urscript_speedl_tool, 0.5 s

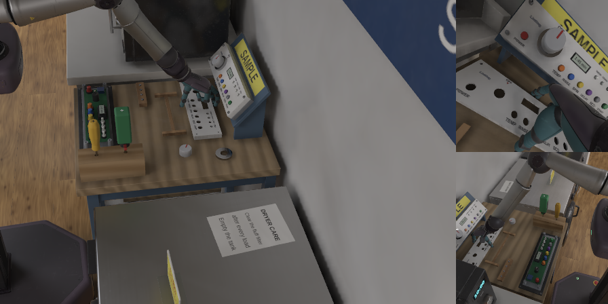R -38 1184 1640, 0 100 0, 98 0 21, 96, tips 15 -11 123, 24 105 125, 6 105 125, -9 40 66, -21 39 60. Base. Camera 1209, 3 65 76, 100 -5 0

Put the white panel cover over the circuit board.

speedl(in_tool([-0.001, 0.002, 0.013, 0.00, 0.00, 0.00]), a=5)
rq_move(9)
set_thumb([0.001, 0.019, 0.002])
set_index([0.000, -0.011, 0.002])
set_middle([-0.001, -0.010, 0.000])
set_ring([0.000, 0.000, 0.000])
set_little([0.000, 0.000, 0.000])
set_base([0.000, 0.000, 0.000])
